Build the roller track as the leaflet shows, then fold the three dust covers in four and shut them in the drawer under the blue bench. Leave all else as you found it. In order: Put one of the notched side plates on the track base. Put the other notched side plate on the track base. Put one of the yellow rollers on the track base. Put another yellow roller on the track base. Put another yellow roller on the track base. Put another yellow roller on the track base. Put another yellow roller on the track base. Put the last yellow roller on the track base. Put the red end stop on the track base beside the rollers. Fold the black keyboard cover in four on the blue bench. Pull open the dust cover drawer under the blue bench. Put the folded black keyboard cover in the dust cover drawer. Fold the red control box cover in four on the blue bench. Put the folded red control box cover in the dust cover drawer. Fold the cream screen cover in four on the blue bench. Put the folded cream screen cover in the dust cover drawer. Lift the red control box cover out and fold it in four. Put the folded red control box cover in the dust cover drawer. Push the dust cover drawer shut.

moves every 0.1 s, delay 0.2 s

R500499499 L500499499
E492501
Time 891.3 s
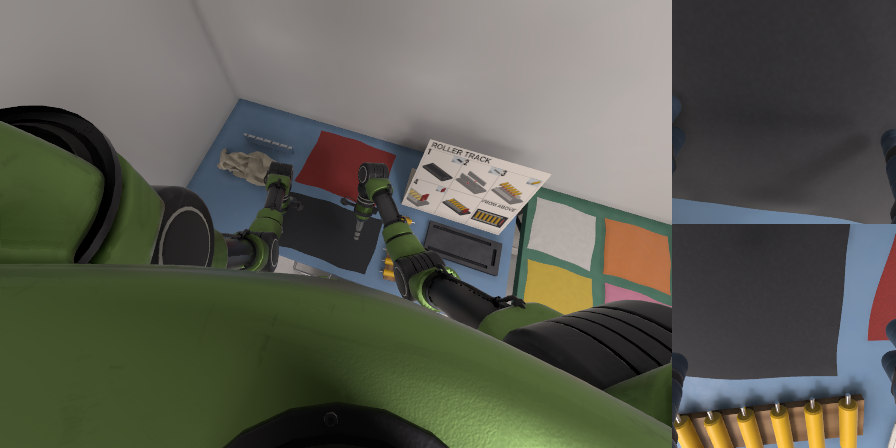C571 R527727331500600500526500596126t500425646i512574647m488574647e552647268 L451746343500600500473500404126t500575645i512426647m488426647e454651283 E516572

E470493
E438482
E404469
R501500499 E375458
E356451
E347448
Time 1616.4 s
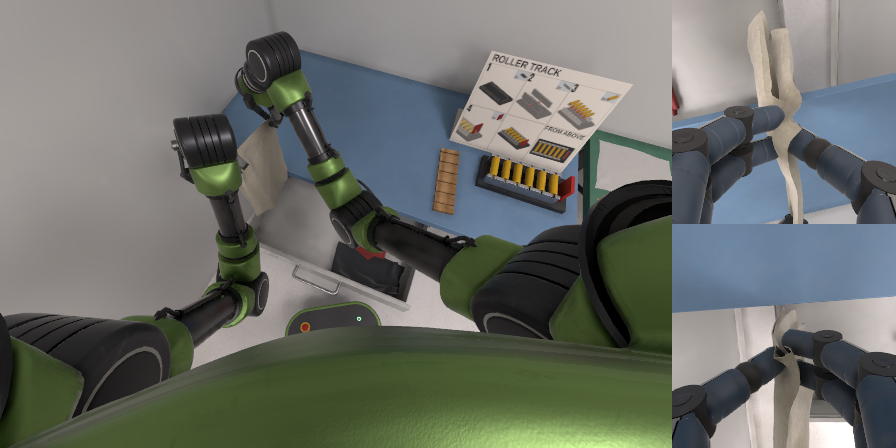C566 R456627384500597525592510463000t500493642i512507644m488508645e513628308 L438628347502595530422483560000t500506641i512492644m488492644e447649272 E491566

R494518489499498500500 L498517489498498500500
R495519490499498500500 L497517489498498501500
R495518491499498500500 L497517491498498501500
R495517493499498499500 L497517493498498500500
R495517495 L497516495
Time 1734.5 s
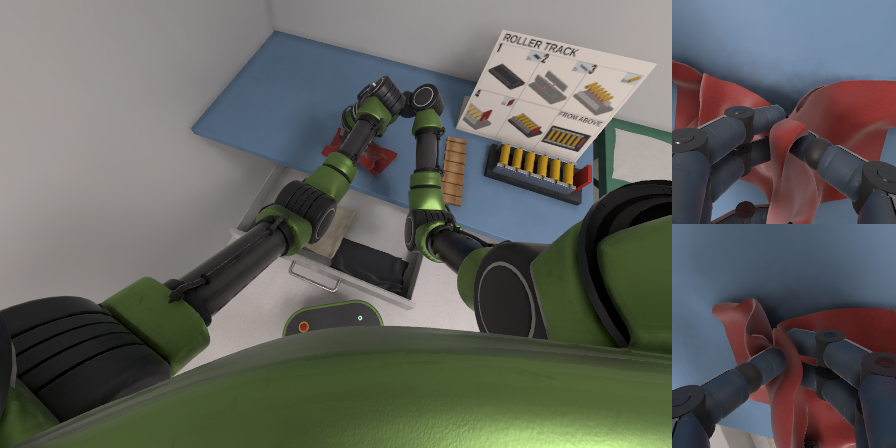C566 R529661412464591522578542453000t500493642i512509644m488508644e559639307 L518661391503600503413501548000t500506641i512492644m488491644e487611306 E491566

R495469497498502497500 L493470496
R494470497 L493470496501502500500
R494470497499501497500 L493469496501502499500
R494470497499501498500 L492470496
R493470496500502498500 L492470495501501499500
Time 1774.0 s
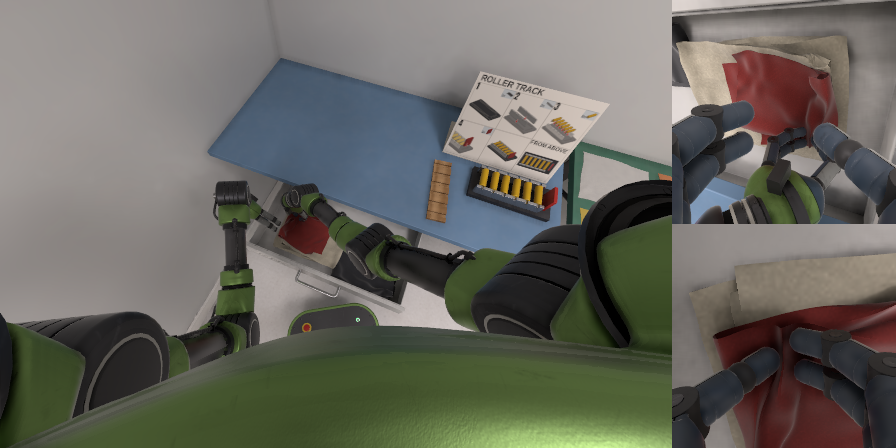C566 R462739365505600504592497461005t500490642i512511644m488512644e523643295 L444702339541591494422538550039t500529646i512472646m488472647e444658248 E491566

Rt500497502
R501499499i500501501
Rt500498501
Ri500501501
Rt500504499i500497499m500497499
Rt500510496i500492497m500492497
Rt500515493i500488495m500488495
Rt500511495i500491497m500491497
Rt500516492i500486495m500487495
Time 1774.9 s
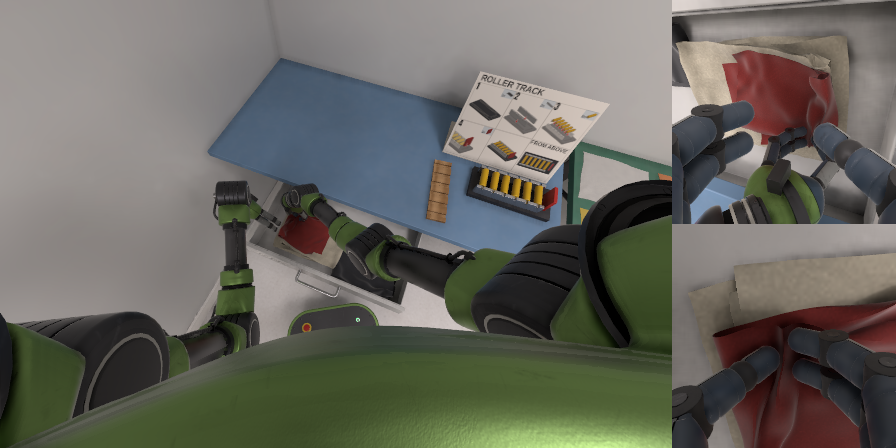C566 R462739365505600504592497461003t500490643i512510645m488511645e523643294 L444702339541591494422538550039t500529646i512472646m488472647e444658248 E491566

Rt500517491i500485494m500486494
Rt500521487i500482491m500482491
Rt500522486i500481490m500481491
Rt500523486
hold
R501498499
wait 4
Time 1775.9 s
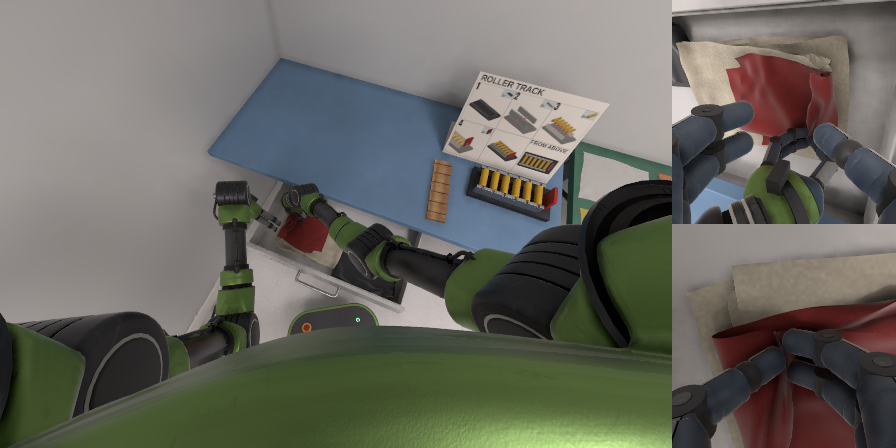C566 R462739364505600504592497461000t500493642i512508645m488508644e523644294 L444702339541591494422538550039t500529646i512472646m488472647e444658248 E491566

R499497500
R499495501501499501500
R498494502
R498494502501498501500
R498493502501498501500
R498493502
R498494502501498501500
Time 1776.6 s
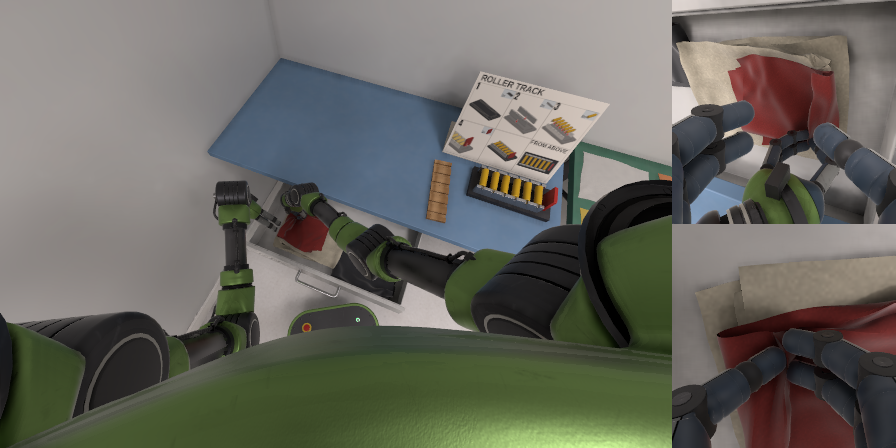C566 R462738365504600505593498462000t500493642i512508645m488507644e523644294 L444702339541591494422538550039t500529646i512472646m488472647e444658248 E491566

R498494502t500520488i500482491
R499495501501499501500
hold
R500498499
hold
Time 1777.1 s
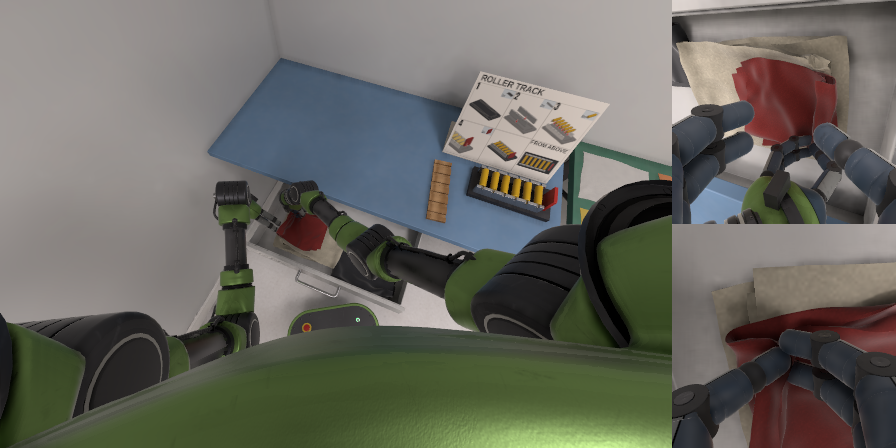C566 R461736366503600506593499464000t500495641i512506644m488506644e523644294 L444702339541591494422538550039t500529646i512472646m488472647e444658248 E491566

hold
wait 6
R500500501500499499500
R498500502501499498500
R497501503501499497500
R496501503501499497500
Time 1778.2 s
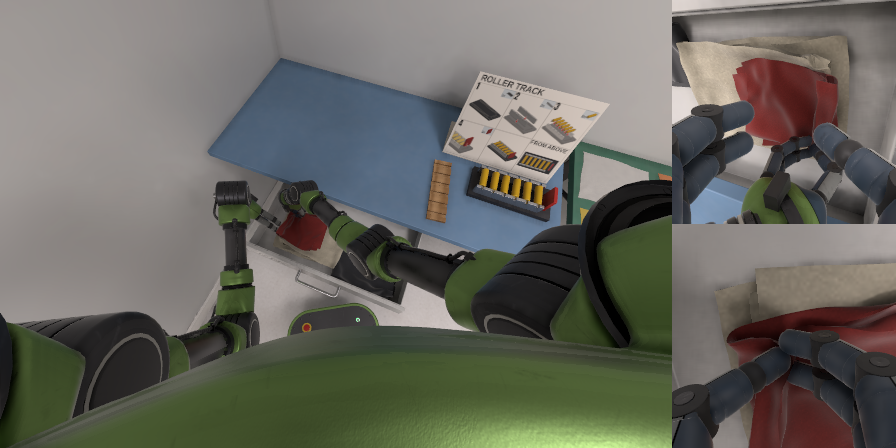C566 R460735366503600506594499465000t500495641i512506644m488506644e523644294 L444702339541591494422538550039t500529646i512472646m488472647e444658248 E491566

R496502503500498497500
R496501504500498497500
R496501503500498496500
R496501504501498496500
hold
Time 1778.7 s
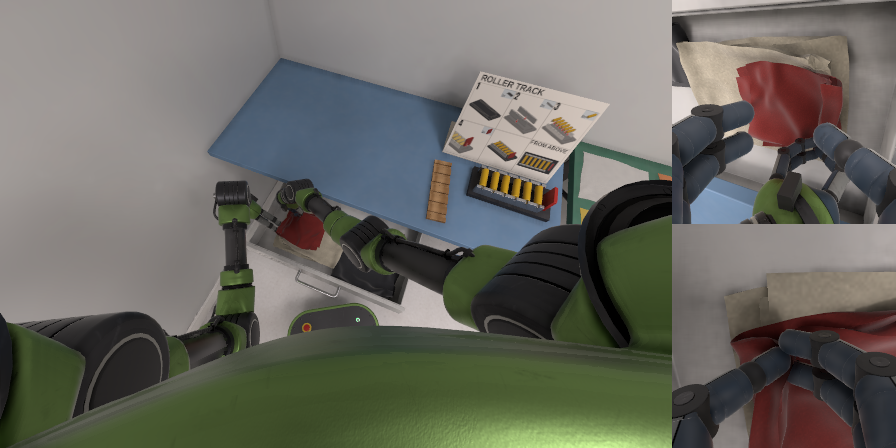C566 R459736368507599507594495467000t500495641i512506644m488506644e520640298 L444702339541591494422538550039t500529646i512472646m488472647e444658248 E491566

hold
hold
hold
hold
Rt500518490i500485493m500485493
R500498499t500506497i500495497m500494497
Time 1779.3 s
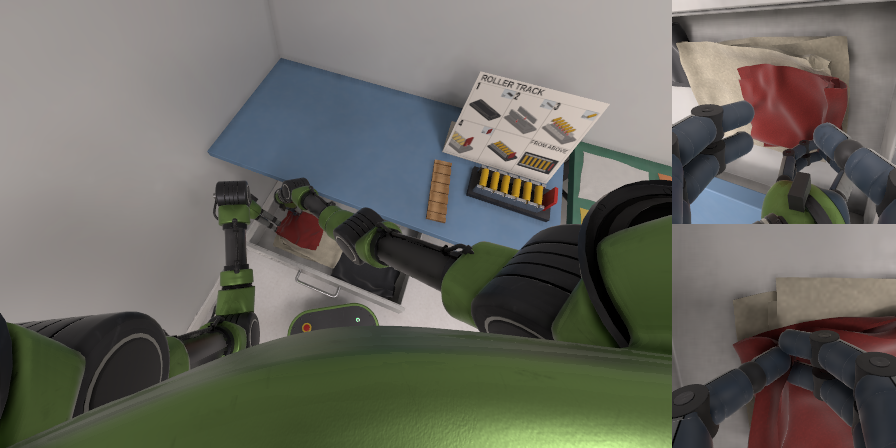C566 R458737369510599508594493468000t500495641i512506644m488506644e516637301 L444702339541591494422538550039t500529646i512472646m488472647e444658248 E491566

R499498499t500492503i500506502m500506502
R499498500t500488504i500510502m500509502
R499498500t500483504i500514502m500513502
R499498500t500491502i500508501m500508501
Rt500493501i500507501m500507501
R499498499t500496500i500504500m500504500
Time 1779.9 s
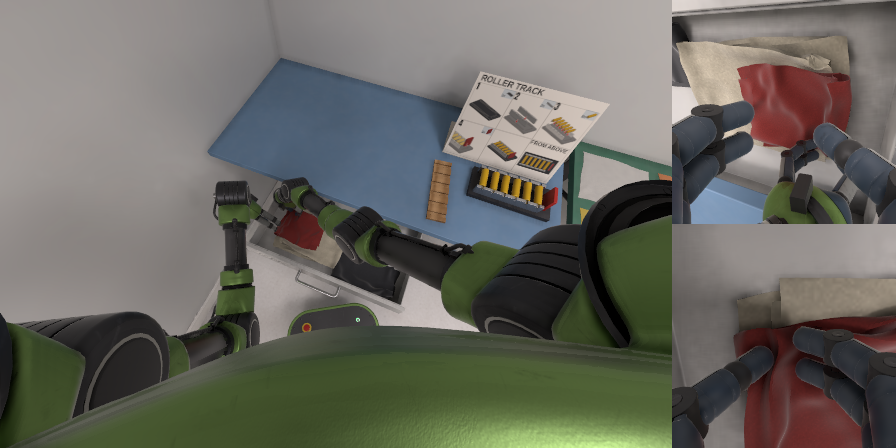C566 R457737369510599508594493468018t500482645i512517646m488517646e516636301 L444702339541591494422538550039t500529646i512472646m488472647e444658248 E491566

R499498499t500496500i500504500m500504500
R499498500
hold
R500498500
hold
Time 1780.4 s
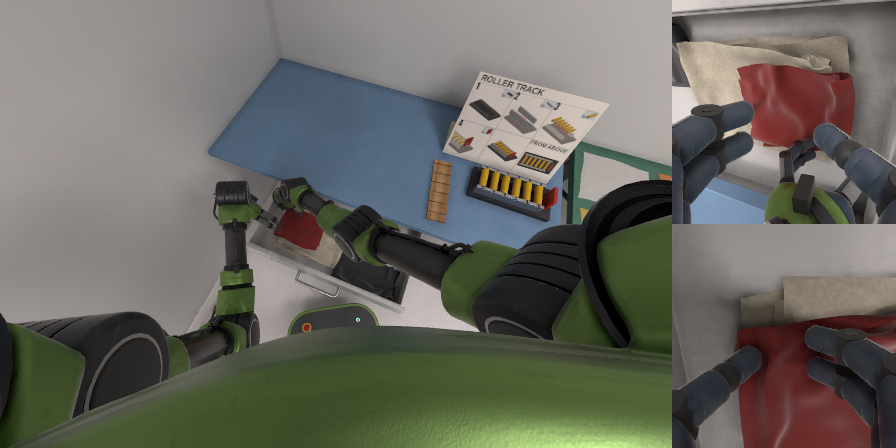C566 R457736369510599508594493468029t500476646i512522646m488522647e515635302 L444702339541591494422538550039t500529646i512472646m488472647e444658248 E491566

hold
R501494498500501501500
R502489497501501502500t500499500i500501500m500501500
R503486497501501503500
R504484496501501503500
R503484497501502503500
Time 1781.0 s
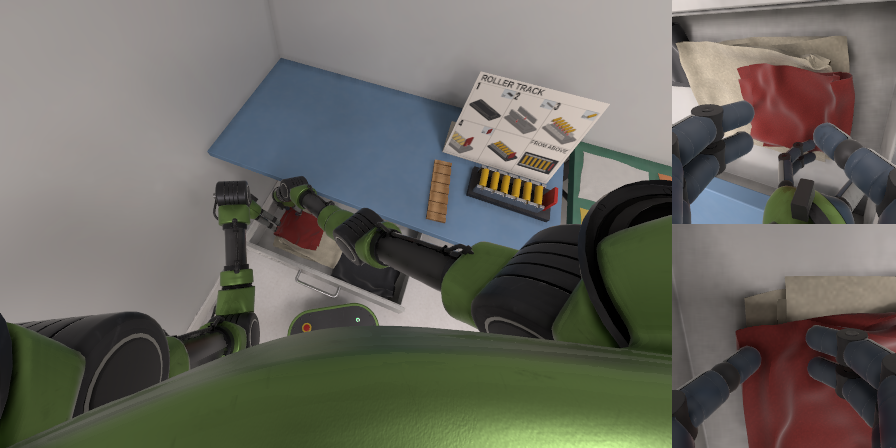C566 R456735369509599508594494467030t500476646i512523646m488523647e516637301 L444702339541591494422538550039t500529646i512472646m488472647e444658248 E491566

R503483497501502503500
R503483496501502503500
R505483495t500497500i500503500m500503500
R508482494501502503500
R511481493501502503500t500497500i500504500m500504500
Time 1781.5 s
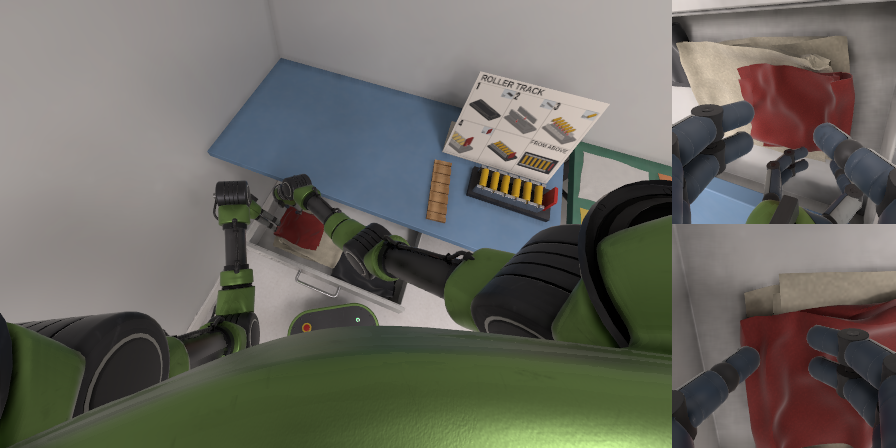C566 R457729368505599509594498465032t500475646i512524647m488524647e522643294 L444702339541591494422538550039t500529646i512472646m488472647e444658248 E491566

R515480491501502503500t500497500i500504500m500504500
R518478490501502502500t500496500i500504500m500504500
R520478489501503502500t500495500i500505500m500505500
R521478488501503502500m500503500
R521478488501503502500t500495500i500505500m500505500
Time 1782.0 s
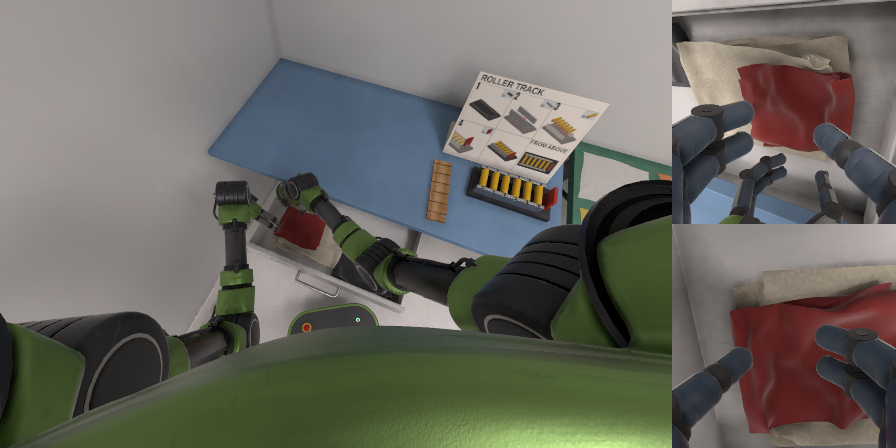C566 R462721366502599510593502463043t500470646i512529647m488529647e528649287 L444702339541591494422538550039t500529646i512472646m488472647e444658248 E491566

R521478488501503502500
R521478488501503502500t500494500i500506500m500506500
R520479488501503502500t500496500i500504500
R515484491
hold
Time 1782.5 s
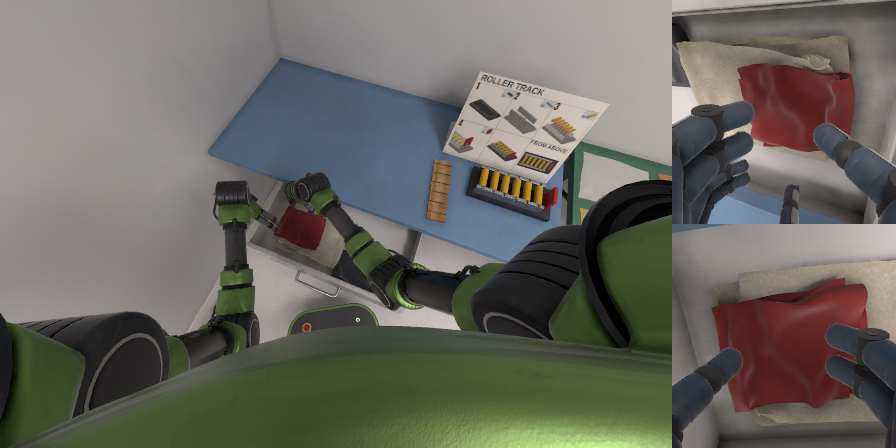C566 R470713361499599512591505459057t500463646i512536647m488536647e536653278 L444702339541591494422538550039t500529646i512472646m488472647e444658248 E491566

hold
hold
hold
hold
hold
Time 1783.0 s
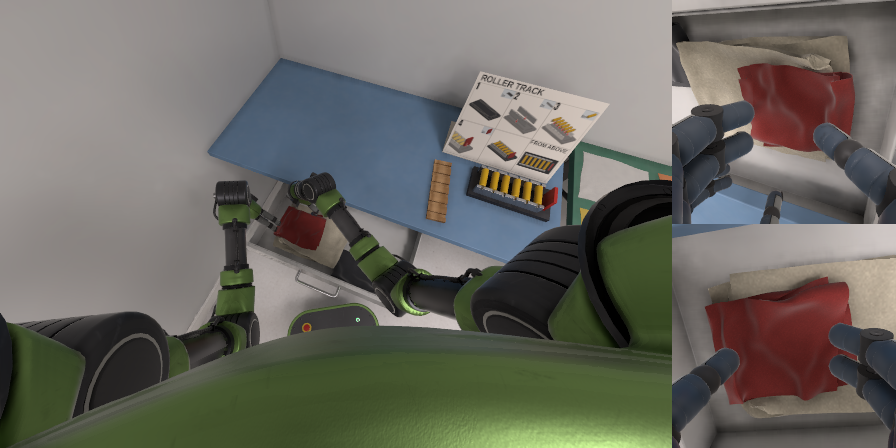C566 R472710360499599512590506458059t500461646i512537647m488538647e539655275 L444702339541591494422538550039t500529646i512472646m488472647e443658249 E491566

R500499500
R499499500
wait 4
R511495495501499500500t500497500i500503500m500503500 L500500488504498503500t500498500i500501500m500502500
R520490492501498499500t500496500i500504500m500504500 L500501476508497506500t500493498i500505499m500506498
R529487488501498498500t500495500i500505500m500505500 L500502466511496509500t500497500i500502500m500503500
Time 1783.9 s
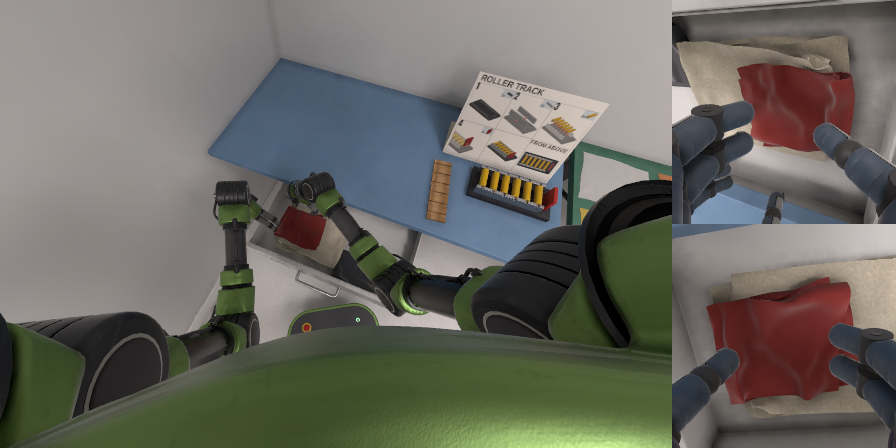C566 R472710360499599512590506458059t500461646i512537647m488538647e539655275 L444702339541591494422538550039t500529646i512472646m488472647e444658248 E491566

R532485486501498497500i500504500 L501502462513496510500t500490497i500508498m500508498
R533485486501498497500t500496500i500505500m500504500 L500502461514495510500t500499501i500502501m500502501
R533485487501498497500t500496500i500504500m500504500 L500502461514495510500t500497500i500503500m500503500
R532485488501498497500t500495500i500505500m500505500 L499502462513495510500t500489497i500509498m500509498
R532485488501498497500i500504500m500504500 L499503462513496510500t500498501i500504501m500503501
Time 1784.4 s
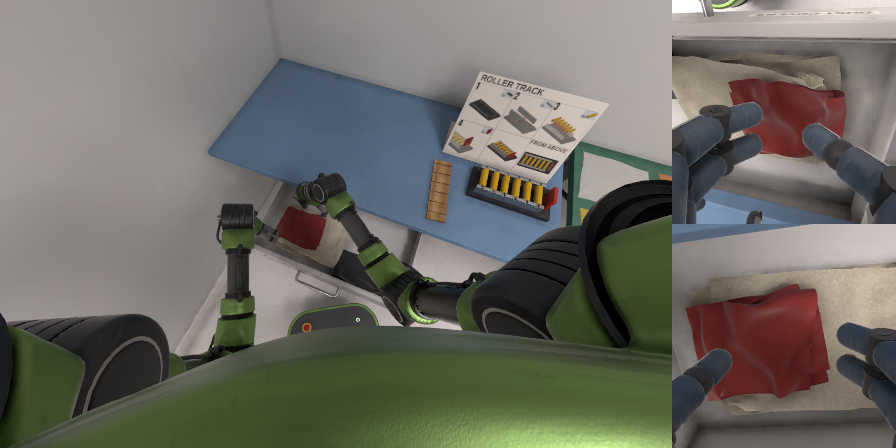C566 R478701355501599514592505460071t500456646i512543647m488543647e541653268 L440700327531595508417523550025t500520644i512478646m488479646e442654228 E491566

R532485487501498496500t500496500i500505500m500505500 L499505463513496510500t500500501i500501500m500501500
R533485487t500496500i500504500m500504500 L500507465513496509500t500495499i500505499m500505499
R533485487501498496500t500495500i500505500m500505500 L501512470513496504500t500499500i500501500m500501500
R533486487501498497500t500496500i500504500m500504500 L501516475513496500500t500493498i500506499m500506499
R533487487501497497500t500495500i500505500m500505500 L502521478512496496500t500501502i500500501m500500501
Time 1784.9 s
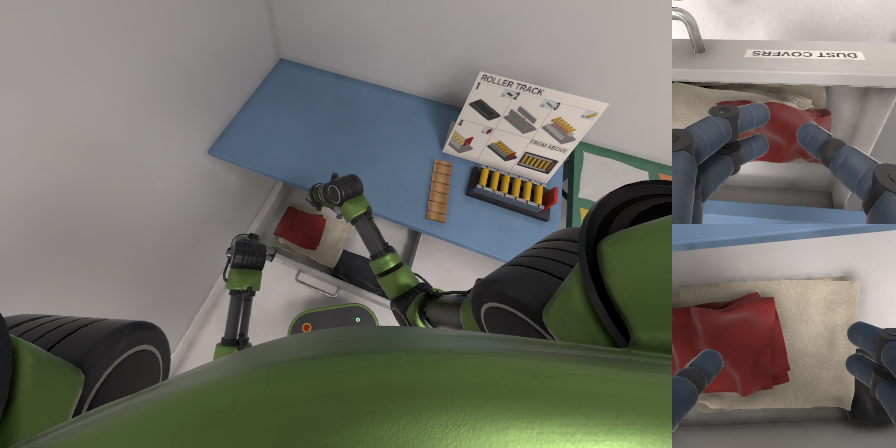C566 R491696350504599515593502463084t500449646i512550647m488550647e546654260 L439701313517595527412503547016t500516644i512483646m488484646e439648204 E491566

R534489488501497497500t500496500i500504500m500504500 L502524480511497494500t500498500i500502500m500502500
R535490488501496497500t500495500i500505500m500505500 L502526481511497494500t500489496i500509497m500509497
R535491488501496498500t500495500i500505500m500505500 L502526482511497493500t500497501i500503501m500503501
R535491488502495498500t500494500i500506500m500506500 L502526483511497494500m500502501
R535491488502495498500 L503526484511497493500t500501503i500500502m500501502
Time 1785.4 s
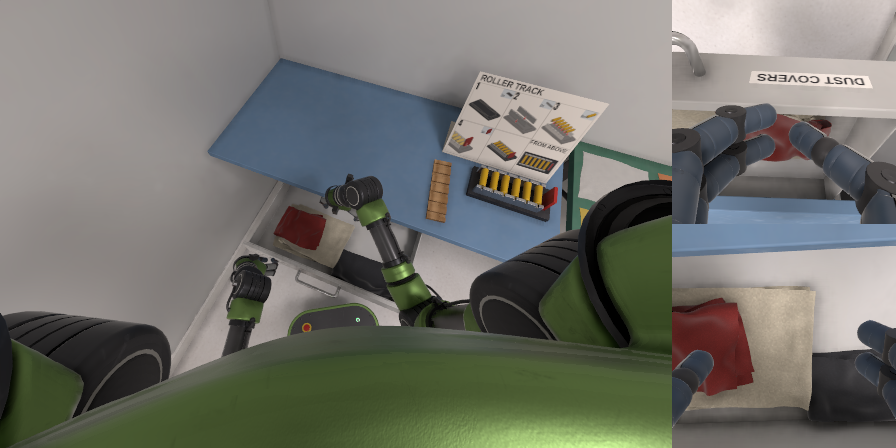C566 R504691346507598517594499466097t500443646i512556647m488556647e551655253 L440709305518589542410498543004t500510643i512488645m488489645e436642190 E491566

R535492488502495498500t500495500i500505500m500505500 L504525487510498494500t500497501i500504501m500503501
R536492488502496498500t500495500i500505500m500505500 L504523491508498495500t500496500i500505500m500504500
R536492488501496498500t500495500i500506500m500506500 L504520496i500505500m500504500
R536492488501496498500t500496500i500505500m500505500 L504518500t500493497i500506498m500506498
R535491489501496497500t500495500i500505500m500505500 L504517504t500483491i500513494m500513494
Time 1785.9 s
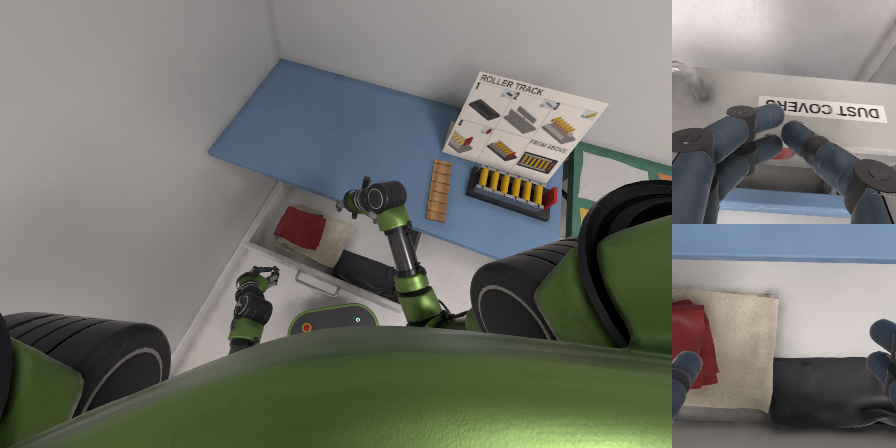C566 R517688341508598520596498472113t500434646i512564647m488564647e553654245 L441719300524580555408500539000t500506645i512492647m488493647e436638185 E491566

R535492488501496497500t500495500i500504500m500504500 L504517506t500475484i500520489m500520489
R535492489502496497500t500495500i500504500m500504500 L504516507t500481489i500515492m500516492
R533492489502496498500 L504515507t500489494i500509495m500510495
R524494492 L503511504t500496498i500503498m500504498
R514496495501498499500 Lt500502501i500499500m500499500
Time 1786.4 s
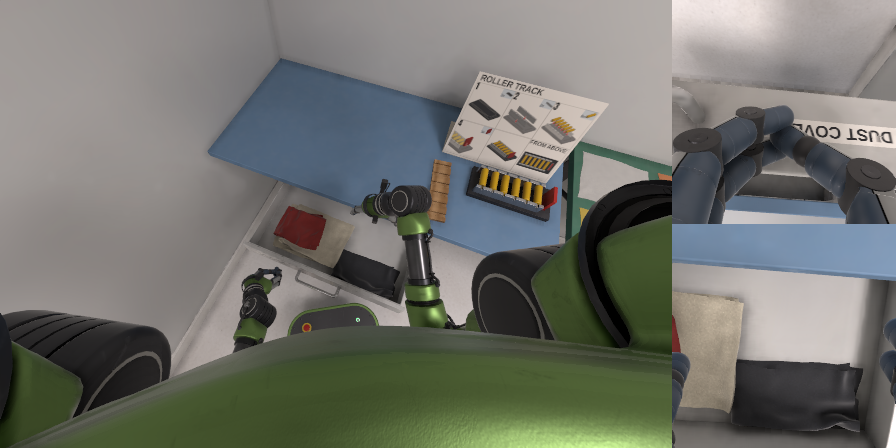C566 R531685337510597522597495478126t500426646i512573647m488573647e552653238 L442726302524579557408501539000t500500642i512497645m488498645e434641188 E491566

Lt500503501i500499500m500499500
Li500499500
L500500500
hold
hold
hold
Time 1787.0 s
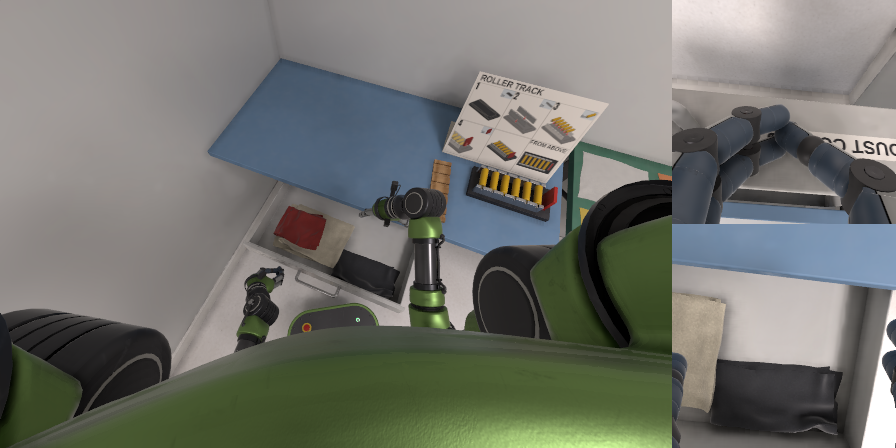C566 R537683335510596524598494481126t500425646i512574647m488574647e551653235 L443729303524579556408501539000t500503644i512495646m488495646e434642190 E491566

L499500500
R500500500 L499501500
hold
hold
Lt500501500
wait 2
L501499502
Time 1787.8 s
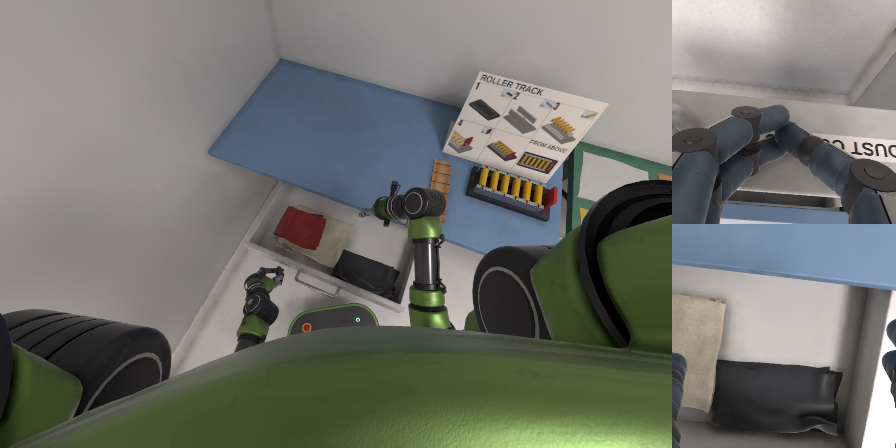C566 R537683335510596524598494481126t500425646i512574647m488574647e551653236 L443729303524579556408501539000t500503643i512495646m488496646e434642191 E491566

L502499505m500499500
L503499507
L504500509
L504500509
L505500510
L505500511
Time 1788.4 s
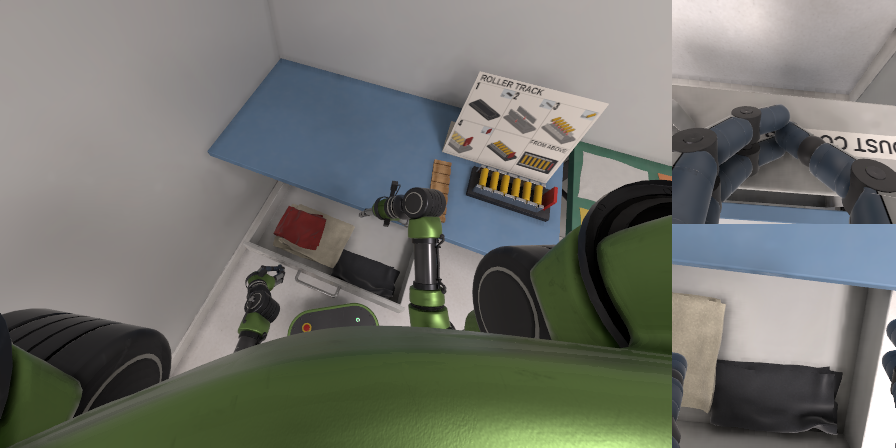C566 R537683335510596524598494480126t500425646i512574647m488574647e551653236 L444729305524579556408501539000t500503643i512495646m488495646e434643192 E491566

L506500513
L507499517
L509499521
L509499522
L509499522
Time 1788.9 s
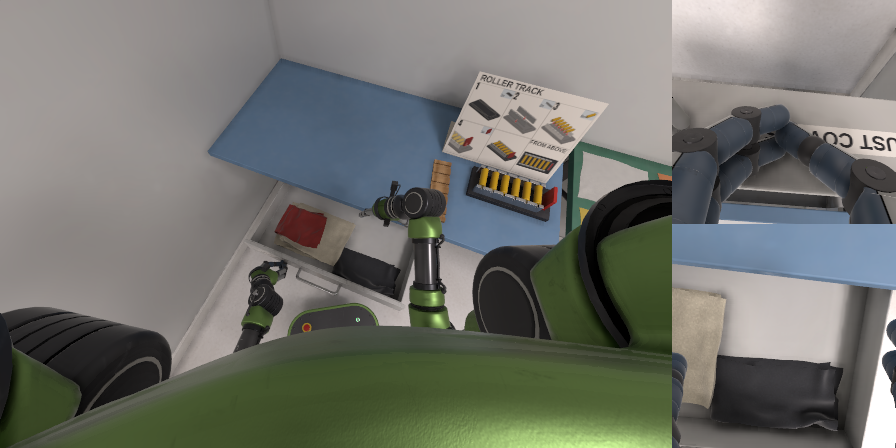C566 R537683335510596524598494480126t500425646i512574647m488574647e551653236 L446729310524579556408501539000t500503643i512495646m488495645e433645196 E491566

R501500500 L509499522
L510499522
L510499523
L509499522
L509499522
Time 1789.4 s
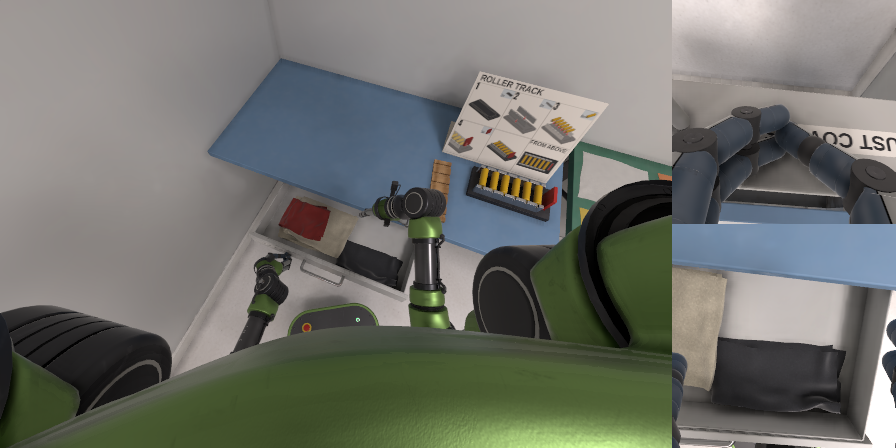C566 R538683335510596524598494480126t500425646i512574647m488574647e551653236 L449729317524579556408501539000t500503643i512495646m488495645e433648203 E491566

L509499522
L510499522i500501500
L510499523
L510499523
L509499523m500500501
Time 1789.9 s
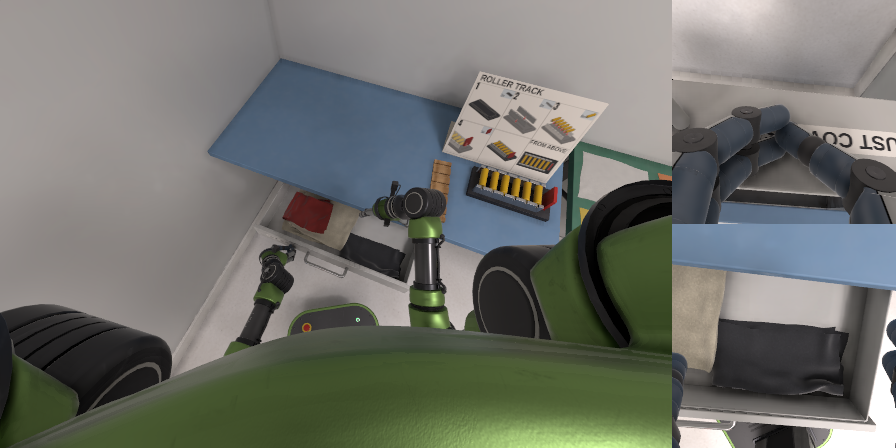C566 R538683335510596524598494480126t500425646i512574647m488574647e551653236 L452729325524579556408501539000t500503643i512495646m488495645e434650210 E491566

L509499522
L509499522
L509499521
L509499522
L509499522
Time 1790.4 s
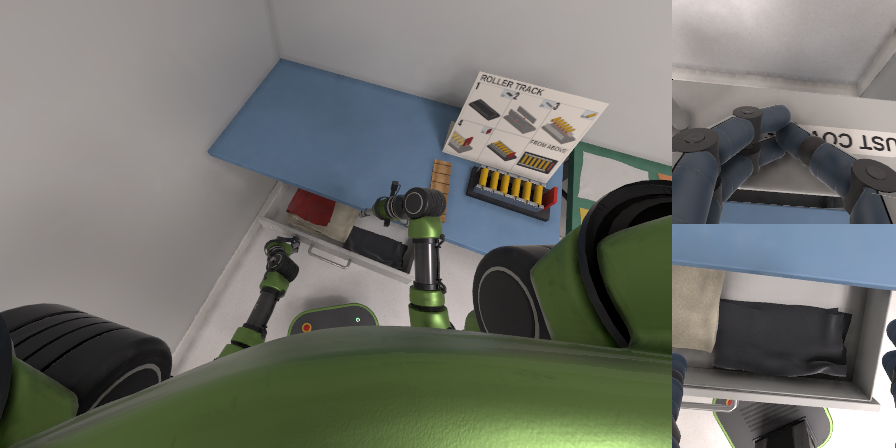C566 R538683335510596524598494480126t500425646i512574647m488574647e551653236 L456729334524579556408501539000t500503643i512496646m488495646e436652218 E491566

L509499522
L509499522
L509499522
L510499522
L510499522
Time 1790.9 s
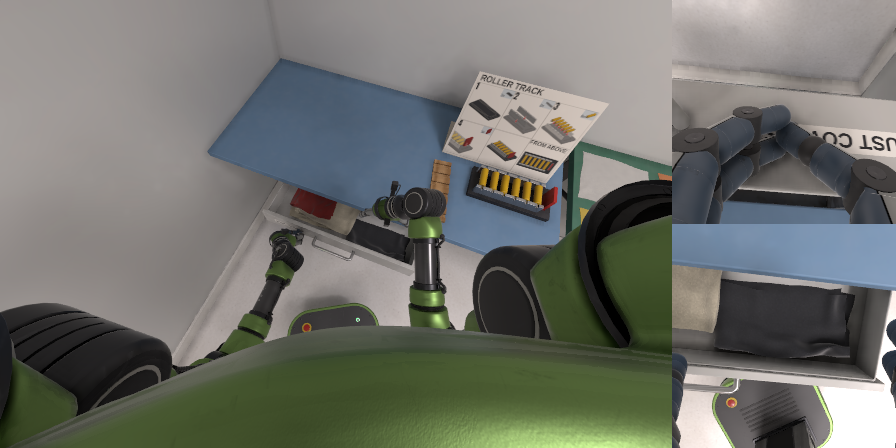C566 R538683335510596524598494480126t500425646i512574647m488574647e551653236 L459729341524579556408501539000t500503643i512496646m488495646e438654225 E491566

L509499522
L509499522
L509499522
L509499522
L509499522
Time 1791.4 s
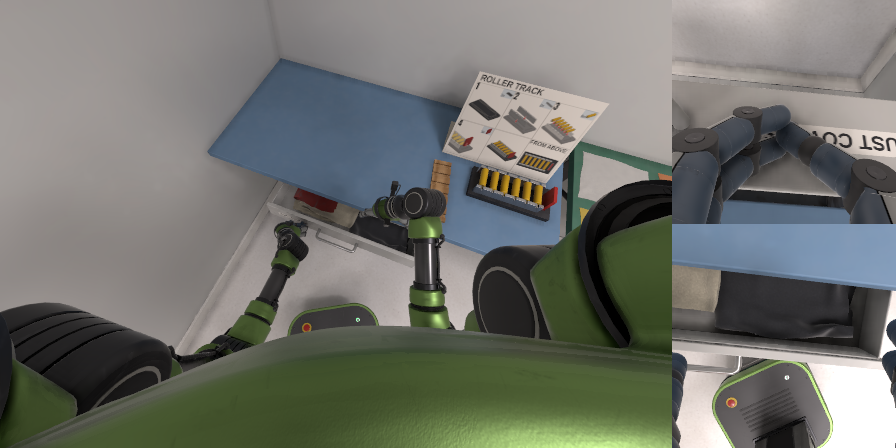C566 R538683335510596524598494480126t500425646i512574647m488574647e551653235 L462729349524579556408501539000t500504643i512496646m488496646e440654233 E491566

L509499522
L510499522
L510499522
L510499521
L509499521
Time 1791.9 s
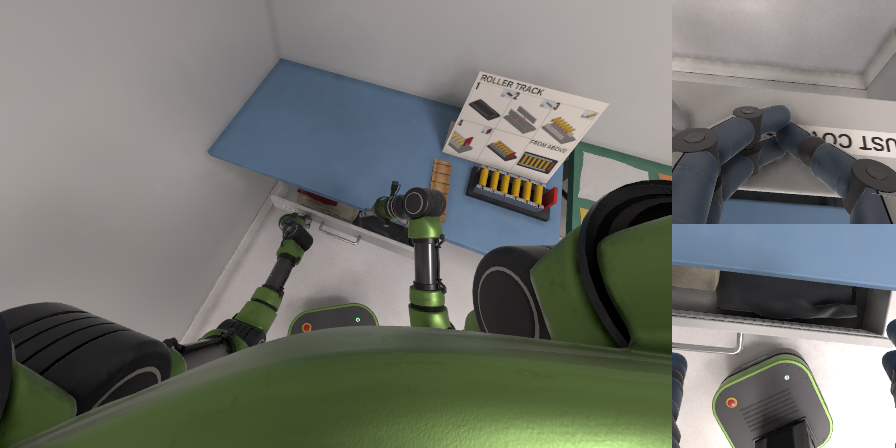C566 R538683335510596524598494480126t500425646i512574647m488574647e551653235 L466729357524579556408501539000t500504643i512496646m488496646e443654242 E491566

L509499521
R500500499 L508499520
L508498519
L507498517
L506499515
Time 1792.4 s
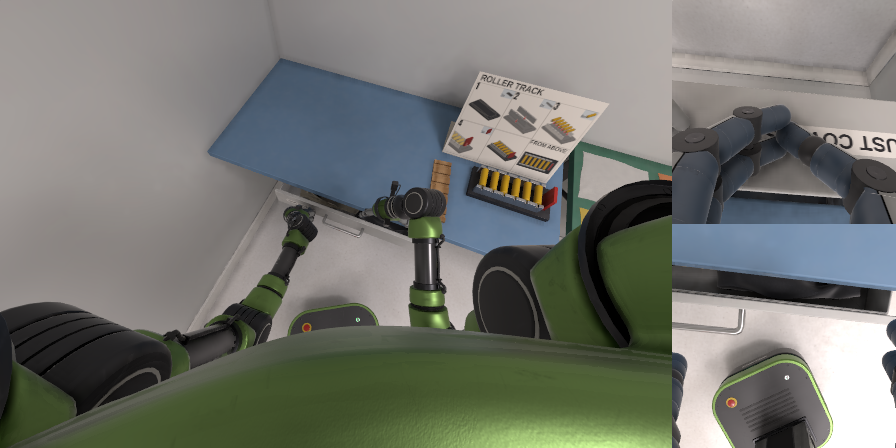C566 R538683335510596524598494480126t500425646i512574647m488574647e551653235 L469729365524579556408501539000t500504643i512496646m488496646e446653250 E491566

L506499514
L506499513
L505499513
L505498512
L505499512
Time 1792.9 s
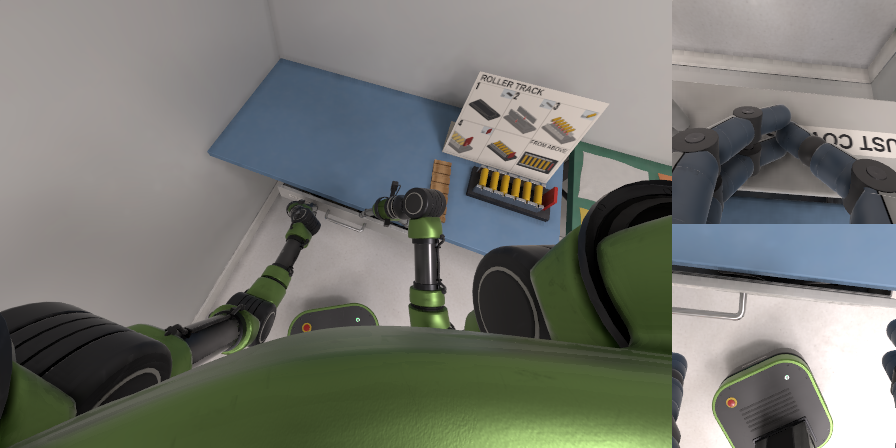C566 R538683335510596524598494480126t500425646i512574647m488574647e551653235 L471729371524579556408501539000t500504643i512496646m488496646e448652256 E491566

L505499511
L504499510
L504499509
L503498508
L503499507
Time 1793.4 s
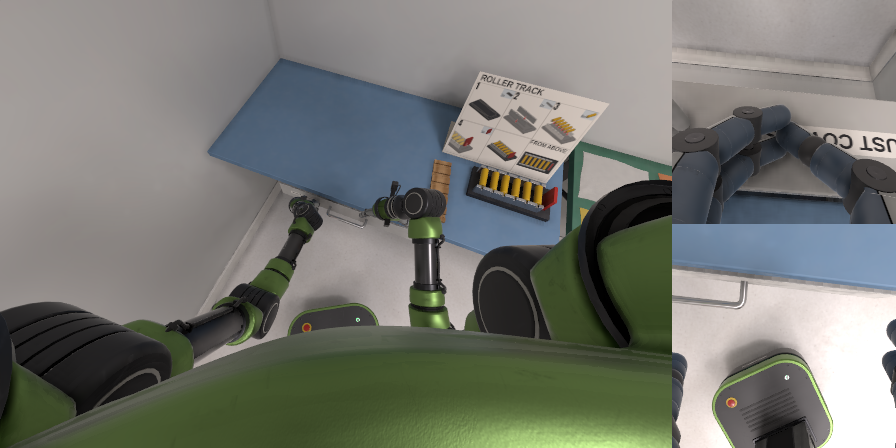C566 R538683335510596524598494480126t500425646i512574647m488574647e551653235 L473729374524579556408501539000t500504643i512496646m488496646e450651261 E491566

L503499507
L503499507
L503499506
L502499505m500499500
hold
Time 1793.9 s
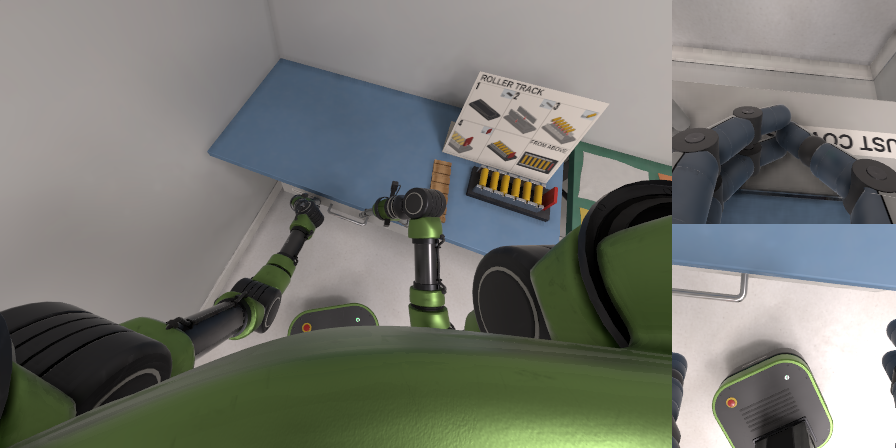C566 R538683335510596524598494480126t500425646i512574647m488574647e551653235 L474729377524579556408501539000t500504643i512496646m488496646e451650264 E491566

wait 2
L501498502
L501498503
hold
L502498504
L502498505
L502498506t500501500
L502498506
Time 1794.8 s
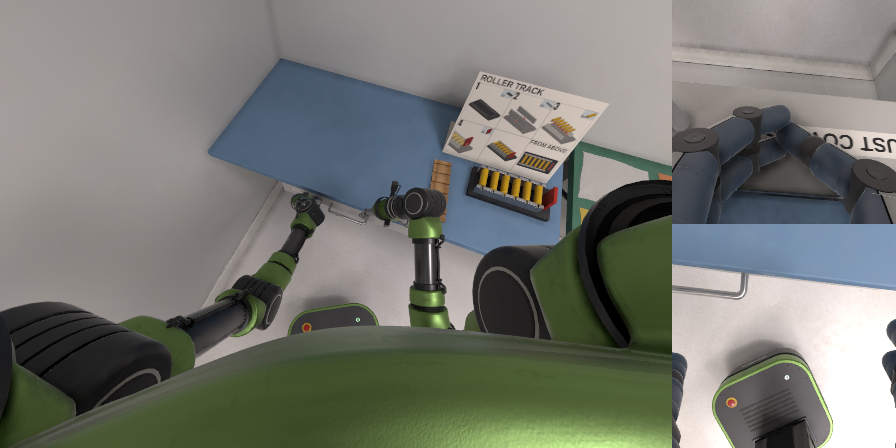C566 R538683335510596524598494480126t500425646i512574647m488574647e551653235 L474729378524579556408501539000t500504643i512496646m488496645e451649266 E491566

hold
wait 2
L500497501
L498496497
L496496493
L495496488
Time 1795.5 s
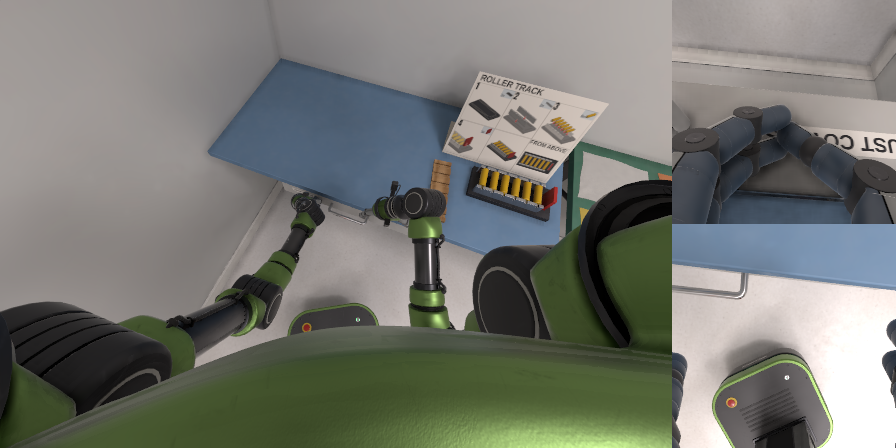C566 R538683335510596524598494480126t500425646i512574647m488574647e551653236 L474729378524579556408501539000t500504643i512496646m488496645e451649266 E491566

L494497485
L494497483
L493497484
L493496484
L492494483t500503501i500498501m500498501
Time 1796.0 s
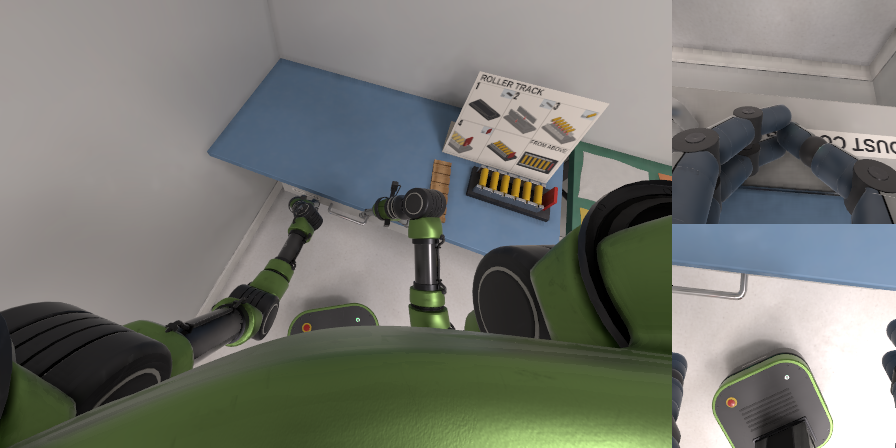C566 R541687337510596524598494480126t500425646i512574647m488574647e554657237 L476732375524579556408501539000t500504643i512496646m488495646e452655262 E491566

L492491481499500501500t500507502i500495501m500495501
L491487477t500518502i500485501m500484501
L490484475498500501500t500508501i500494500m500494500
L490481474498500501500t500510500i500490500m500490500
L489480474497500501500t500504500i500495500m500496500
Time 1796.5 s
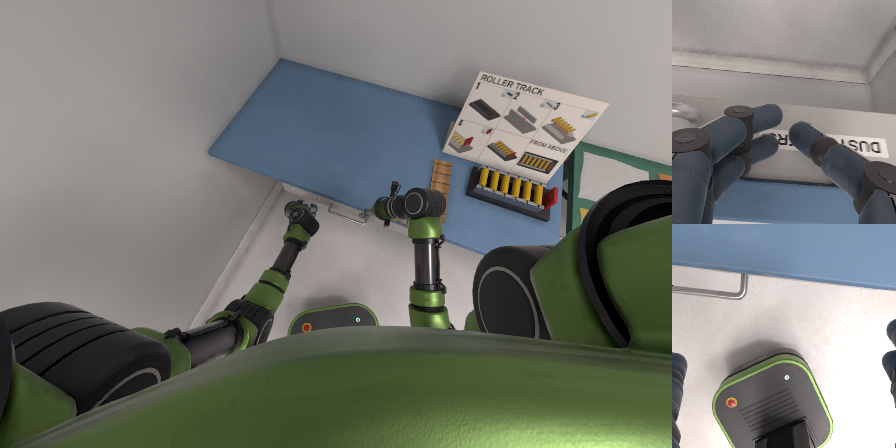C566 R541687337510596524598494480126t500425646i512574647m488574647e554657237 L473729368524580556408500539011t500515645i512488647m488487647e450657254 E491566

L489480473t500511500i500487500m500488500
L489480473497500501500t500504500i500495500m500495500
L489479474t500510500i500489500m500489500
L490478476497500501500t500503500i500496500m500496500
L491476478497500501500t500511500i500489500m500489500
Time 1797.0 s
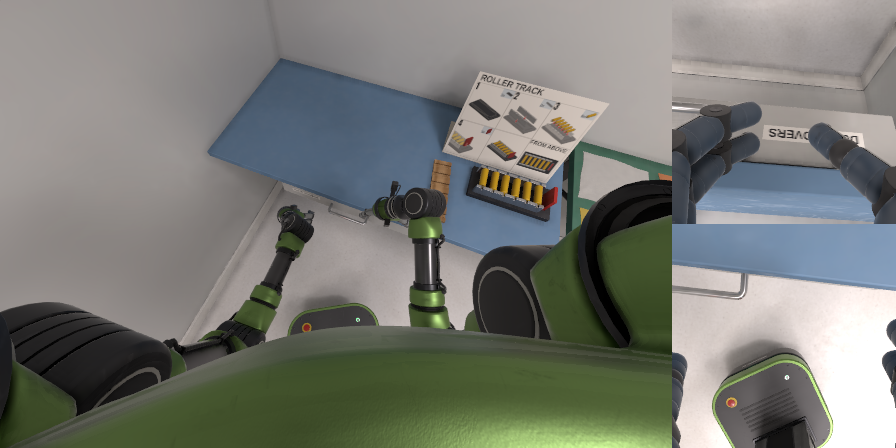C566 R537683335510596524598494481126t500425646i512574647m488574647e551653235 L465718356523582553408500538032t500525645i512477647m488476647e443654241 E491566

L492475480496500502500t500503500i500496500m500496500
L493473482496500502500t500510500i500489500m500490500
L493473484496500502500t500503500i500496500m500496500
L494472485496500502500t500511500i500489500m500489500
L494472485495500502500t500504500i500497500m500497500
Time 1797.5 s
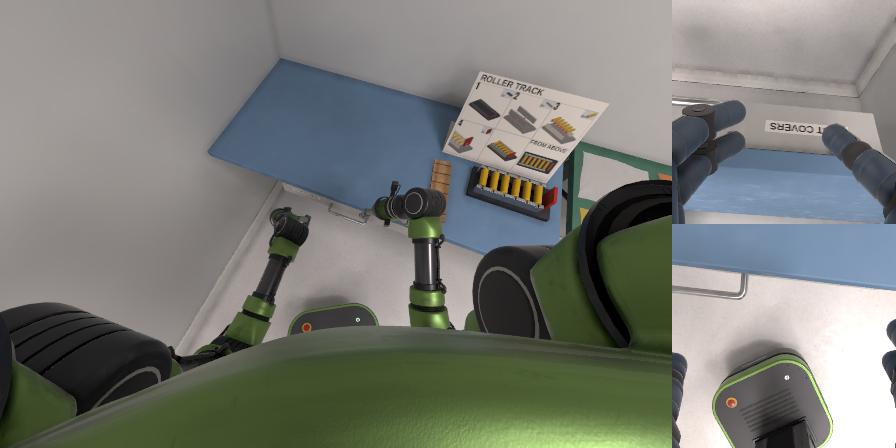C566 R538683335510596524598494481126t500425646i512574647m488574647e551653235 L462709349521585549408500538054t500536645i512465647m488465647e440654233 E491566

L494472485495500502500t500510500i500490500m500490500
L495473486496500501500t500516500i500484500m500484500
L496480489497500501500t500523500i500477500m500477500
Lt500526500i500475500m500474500
Lt500516500i500484500m500485500
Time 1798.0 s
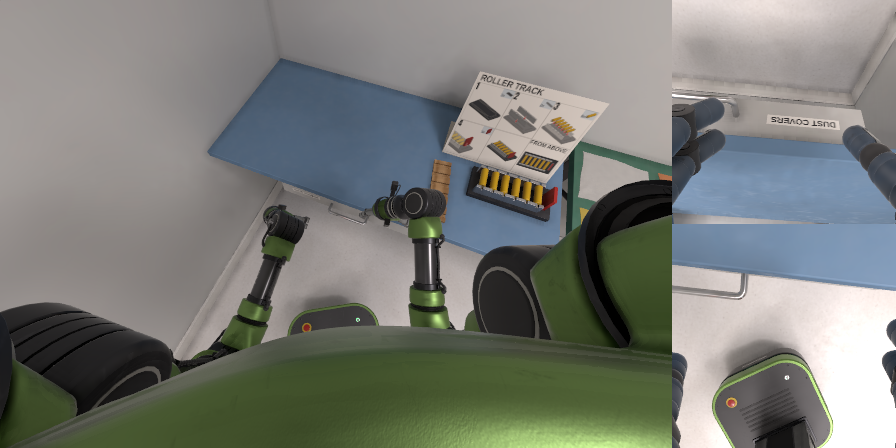C566 R538683335510596524598494481126t500425646i512574647m488574647e551653235 L459698343519588544408500538086t500552646i512449647m488449647e439654230 E491566

Lt500510499i500489499m500490499
hold
hold
hold
L500499499
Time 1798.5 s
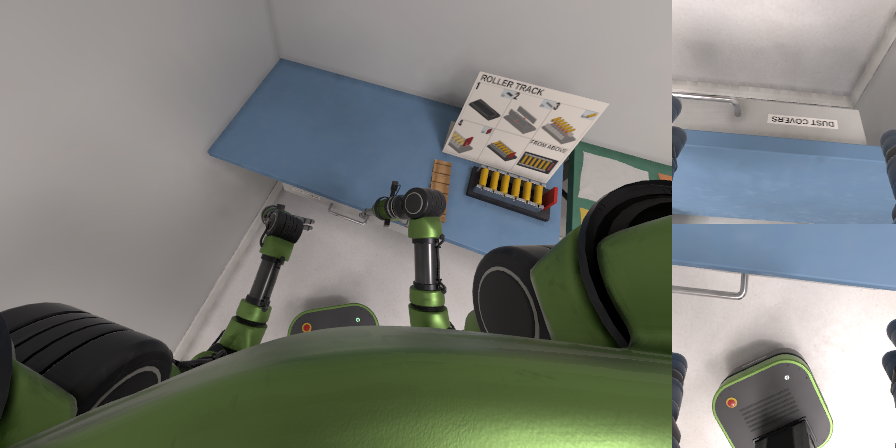C566 R538683335510596524598494481126t500425646i512574647m488574647e551653235 L459696342518588543408501538126t500575645i512426647m488426647e439654229 E491566

hold
hold
hold
hold
hold
